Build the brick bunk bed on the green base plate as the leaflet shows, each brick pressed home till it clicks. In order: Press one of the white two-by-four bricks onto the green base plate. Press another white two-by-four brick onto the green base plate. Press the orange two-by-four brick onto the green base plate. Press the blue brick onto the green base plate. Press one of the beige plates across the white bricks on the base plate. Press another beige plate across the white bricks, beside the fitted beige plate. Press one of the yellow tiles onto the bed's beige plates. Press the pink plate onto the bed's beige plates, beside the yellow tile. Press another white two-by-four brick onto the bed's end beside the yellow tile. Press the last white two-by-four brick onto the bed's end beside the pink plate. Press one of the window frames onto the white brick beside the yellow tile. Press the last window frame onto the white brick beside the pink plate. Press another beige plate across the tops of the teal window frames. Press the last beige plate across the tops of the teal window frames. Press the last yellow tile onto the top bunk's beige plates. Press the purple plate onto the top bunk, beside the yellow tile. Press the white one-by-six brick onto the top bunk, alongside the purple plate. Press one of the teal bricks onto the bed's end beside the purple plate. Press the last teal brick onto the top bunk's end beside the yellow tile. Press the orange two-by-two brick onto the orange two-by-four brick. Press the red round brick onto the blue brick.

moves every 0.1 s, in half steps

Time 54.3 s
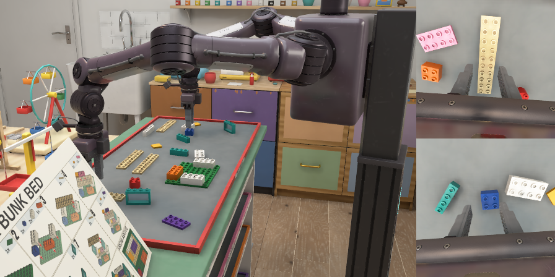C518 R483621652500600500513500599044e553525654 L424621518500600500526500596041e484528479

hold
hold
hold
L503498501500498500500
hold
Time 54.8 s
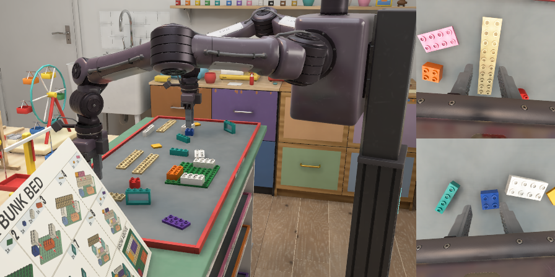C518 R483621652500600500513500599044e553525654 L424621518500600500526500597041e484528479

R505500503500498500500
R506502506
R507510508
R506520504
R503524501
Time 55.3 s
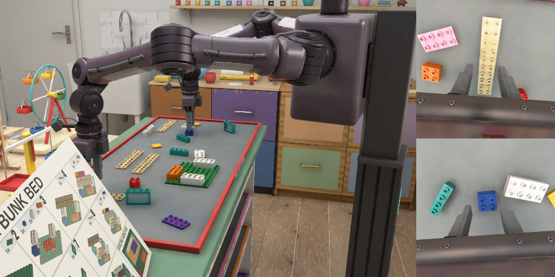C518 R483624653500600500512500599044e553526654 L424621518500600500526500597041e484528479

R502526499
R502524499
R504518501
R504508501
hold
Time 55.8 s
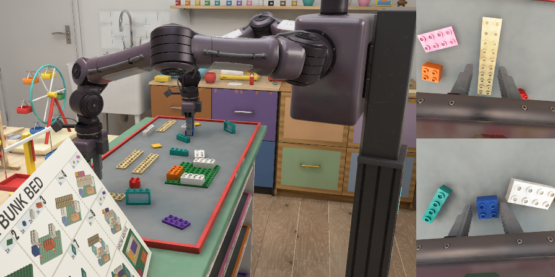C518 R483629653500600500512500599044e552529654 L424621518500600500526500597041e484528479

hold
R503498501500500500476
hold
hold
hold
hold
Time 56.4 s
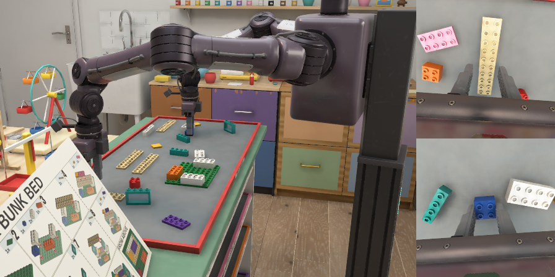C518 R483629653500600500512500599031e552529653 L424621518500600500526500597041e484528479

hold
R504494499
R504472499
R504448499
R503442490
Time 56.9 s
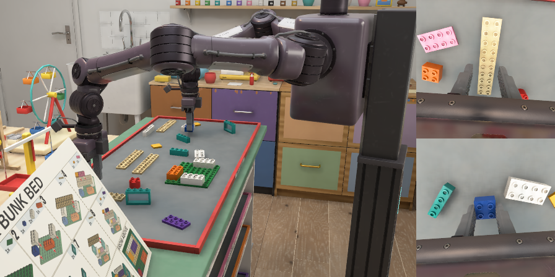C518 R483624653500600500512500599030e553526654 L424621518500600500526500597041e484528479

R502452476
R503462453500502500500
R502470432500504500500
R500476413500504500500e482488479
R500482401500504500500e475488470 L504498499
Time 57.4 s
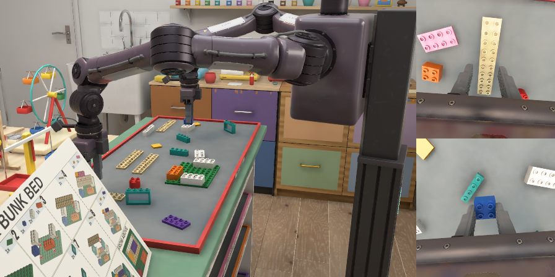C518 R483613638500600501514499599030e553520652 L424621518500600500526500597041e484528479

R501488396500504500500
R502492394498506501500
R502496394498506501500e468490456
R502500394500504500500e462490445
R500502394500504500500e462504445
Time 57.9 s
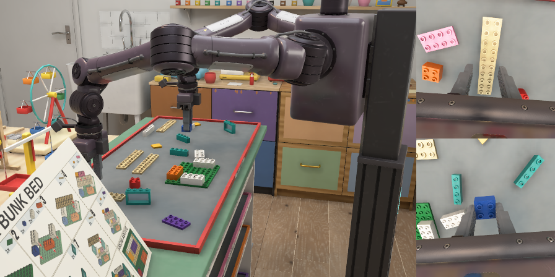C518 R483612608500600501519499598030e545518641 L424621518500600500526500597041e484528479

R500506394498506501500e462514443
R501510396498506501500
R501512398498504501500
R501516411500504500500
R502520425500504500500
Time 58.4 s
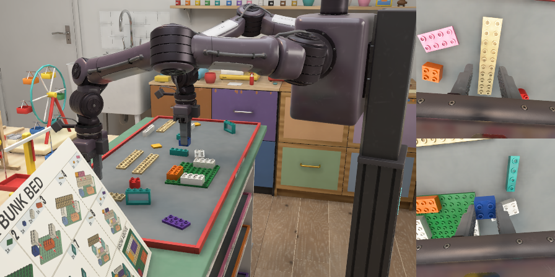C518 R482615580500600500524500597030e536522625 L424621517500600500526500597041e484528479

R502524449
R502528470
R504534486
R503534497
R503520501
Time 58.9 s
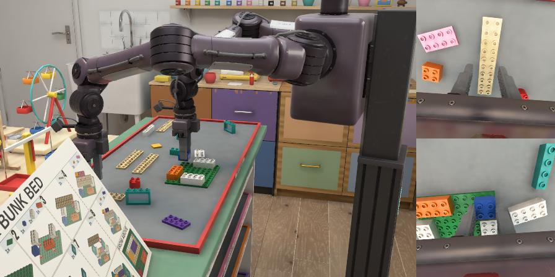C518 R482624571500600500525500597030e533528619 L424621518500600500526500597041e484528479

hold
hold
hold
R505504503
R506508504
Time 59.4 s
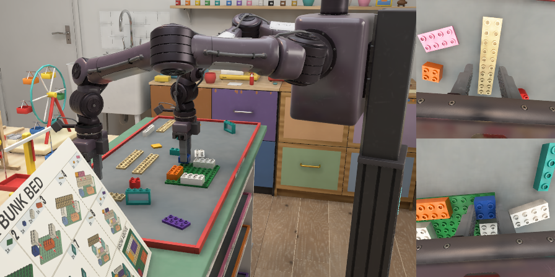C518 R483626571500600500525500597030e533529619 L424621517500600500526500597041e484528479

R506510504
R503510503
R503510501
R502512499
R502516499
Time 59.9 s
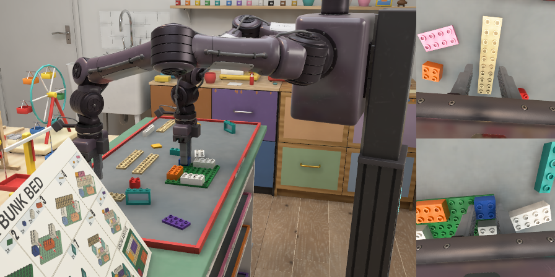C518 R483628572500600500525500597030e533530619 L424621517500600500526500597041e484528479

R502516499
R502514499
hold
hold
R503508501 L503512503
R504502501 L506524506
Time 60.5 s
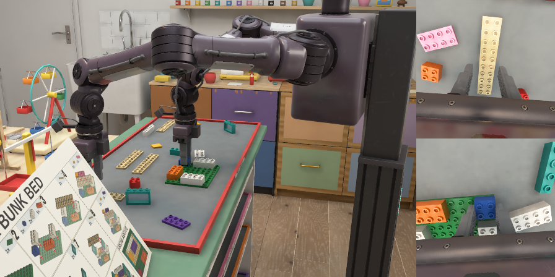C518 R483628572500600500525500597030e533530618 L424622518500600500526500597041e483529480

L506528504
L505526503
L504520501
L503512501
L503506501
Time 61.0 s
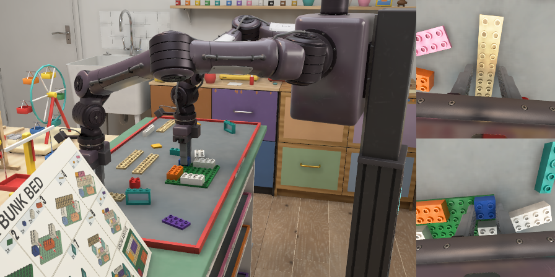C518 R483628572500600500525500597030e533530619 L425629518501600500526500597041e483532481

hold
hold
R502502499500500500510 L504498499501500502474
R502502499500500500509
L503498501500500500500
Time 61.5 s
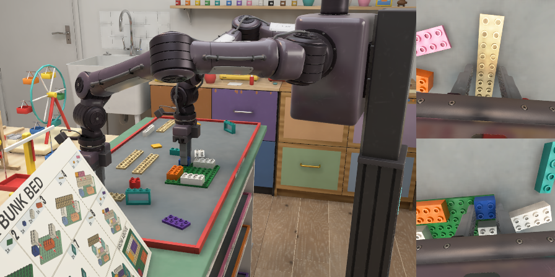C518 R483628572500600501525499597030e533530618 L425629518500600500526500597041e483532480

hold
hold
R504498501
R504494501 L504496499
R503484501 L504486499e499488509
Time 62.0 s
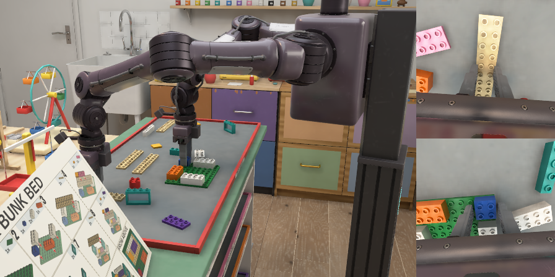C518 R483628572500600500525500597039e533530619 L425629518500600500526500597025e483532480

R503474501 L504472501e500482506
R504466501 L510462505500496500500e501486502
R505462503 L517458507500490500500
R504466511 L529458511500484500500
R504472524500496500506 L542458517500476500500
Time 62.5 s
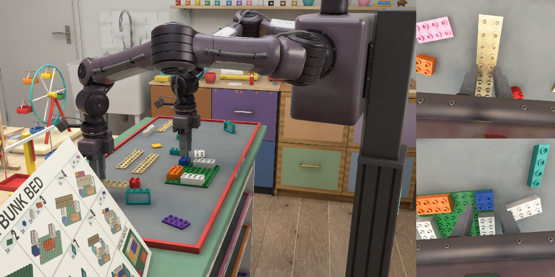C518 R483619573500600500525500597039e534525621 L428620520500600500519500598025e485527477

R505478547498492501500 L552464522500470500500
R505482566498488501500 L560470526499466498500e508488485
R507486584500484500500 L564476527499464498500e506480494
R508488599500482500500e527478550 L562482528500462500500
R507492603500480500500 L562488528500462500500e504490494
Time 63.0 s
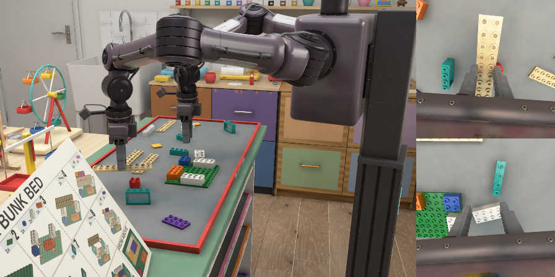C518 R484615592500600500512500599045e540520634 L443613527500600500486500599025e488523471

R507494603500480500500 L562490528499462498500e502490499
R509498602500482500500 L564494527499462498500e501494502
R507498603500482500500 L562496528500462500500e500498500
R509500602500480500500 L562498528500462500500e498494507
R509500601500480500500 L564502527499464498500e497490510
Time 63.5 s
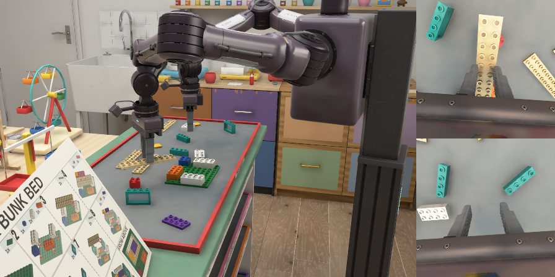C518 R485615621500600499493501600045e550516647 L460611535500600500451500587025e488520470

R507502603501482502500 L564504527499464498500e494496515
R507504603501482502500 L562504528500462500500e494502513
R507506601500480500500e515512518 L562506528500462500500e491506516
R507506603502480499500e510520518 L561508526500462500500e490508520
R509508602502482499500e508526516 L561508526502462499500e491504522
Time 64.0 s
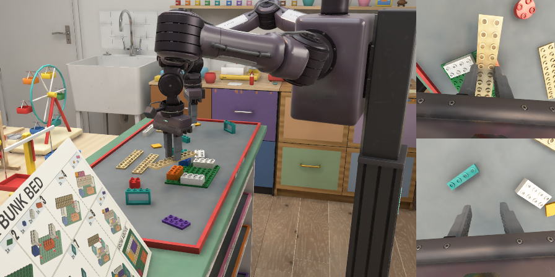C518 R486616650500600500475500597045e556518654 L477613542500600500423500564025e487521473

R509510601500482500500e504530511 L564508527502464499500e491494530
R507510603500480500500e497532505 L564508527500464500500e490488539
R509510601500480500500e489534499 L561510526499464498500e489494537
R506512587501484502500e482532491 L552512522499468498500
R505514570503488501500e479536488 L544512517500472500500
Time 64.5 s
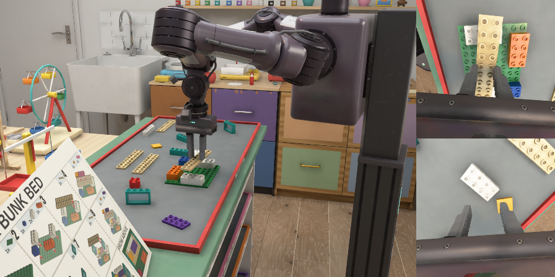C518 R487620678500600499458501591045e556525656 L493616550500600499406500535025e484520482

R505512547502490499500e479532488 L531510511502480499500
R505514526500494500500 L519510506502488499500
R504512511 L509512501
R503510501 L504510501
L502506499
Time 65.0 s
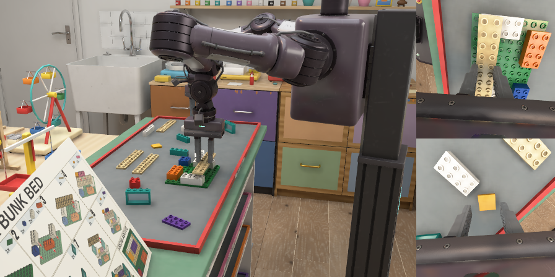C518 R487623686500600499454501589045e554531655 L498620552500600500403500524025e483522485

R503502497
hold
hold
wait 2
R505498496
R504498494
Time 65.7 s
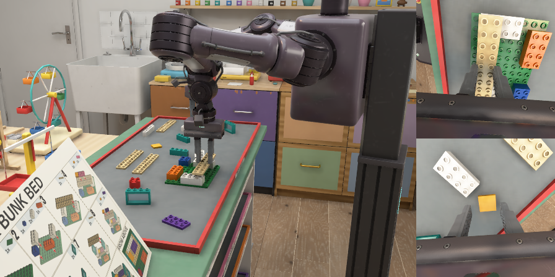C518 R487624685500600499454500589045e554531655 L497620552500600500403500525025e483522485

hold
hold
hold
L499504498
L499508496
L499510496
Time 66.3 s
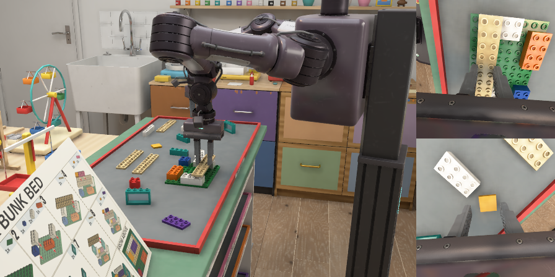C518 R487624685500600499454500589045e554531655 L497621551500600500403500525025e483523485

L501510497
L502514499
L502518499
L502524499500500500500
L502528499
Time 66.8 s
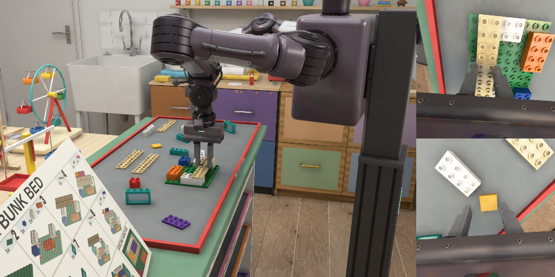C518 R488624685500600499454500589045e554531655 L497623551500600500403500525025e483524486

L502524499
hold
hold
L501512497
L501504497500500500510
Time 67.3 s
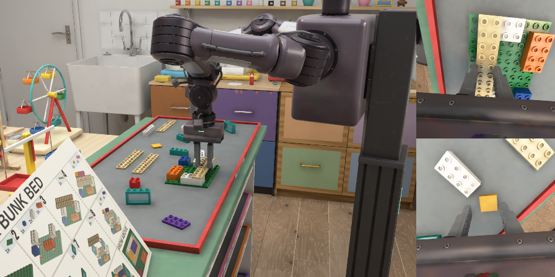C518 R488624685500600499454500589045e553531655 L497623551500600500403500525025e483524486

L502502499500500500509
hold
hold
L505498496
L501480497
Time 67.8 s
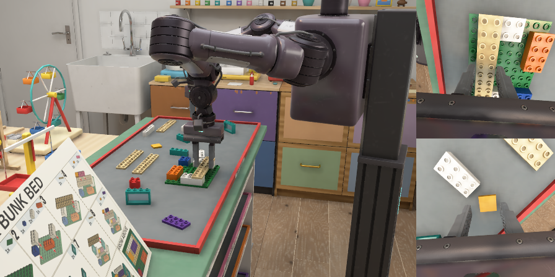C518 R487624685500600499454500589045e554531655 L497623551500600500403500525034e483524486

L500466500e504478499
L495466504
L482474508500500500506
L463484517
L446492527
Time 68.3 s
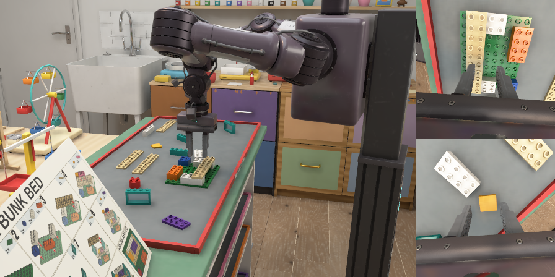C518 R487624685500600499454500589045e554530655 L491616555500600500403500525034e483520486

L431498534
L422502537e495498540
L417506541e495500546
L415506542501498502500e495506553
L416508539e497508558
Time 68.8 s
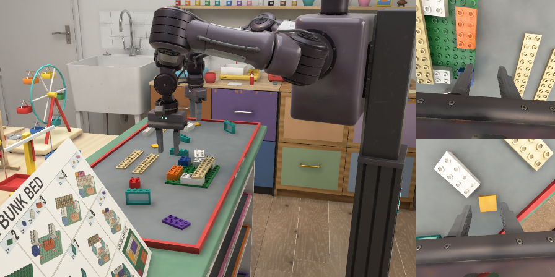C518 R487624685500600499454500589045e554530655 L467617566500600500403500524040e482520497

L418510538
L427512535
L442510528
L460508518
L478506510
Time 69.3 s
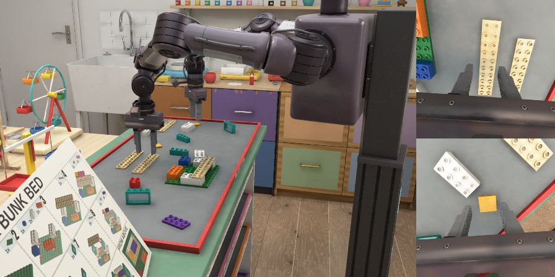C518 R487624685500600499454500589045e554530655 L451621574500600499403500524040e482523510

L491502503
hold
hold
hold
L505502503500498500500
L506506506
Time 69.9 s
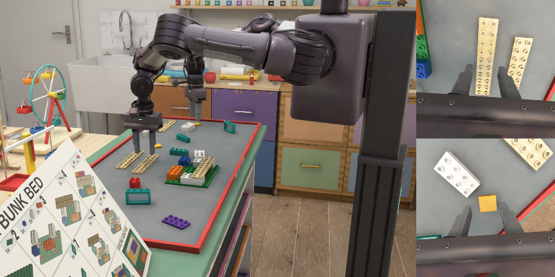C518 R487624685500600499454500589045e554530655 L450621575500600500403500523040e482524512

L506514504500498500500
L504524501
L502528499
L501526497
L503520497
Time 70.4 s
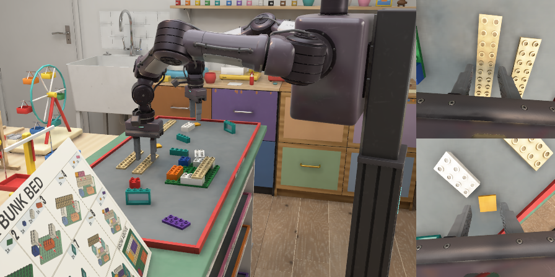C518 R487624685500600499454500589045e554530655 L451628575500600499403500523040e482528514

L503514497
L501506497
hold
hold
L501498497500500500475
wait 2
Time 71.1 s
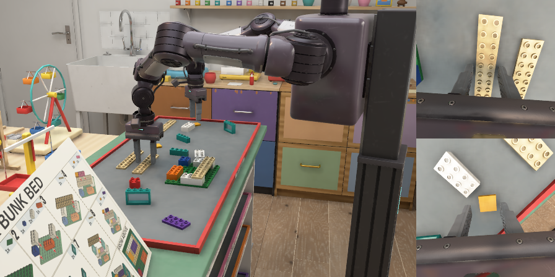C518 R487624685500600499454500589045e554530655 L450629575500600500403500523036e482529514

hold
hold
hold
L504496499
L504486499
L503472497
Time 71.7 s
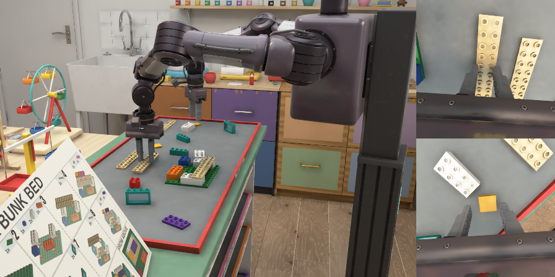C518 R487624685500600499454500589045e554530655 L451627575500600499403500523025e482528514

L510462492e502476493
L523458486
L542458475
L558462466
L574472456500502500500
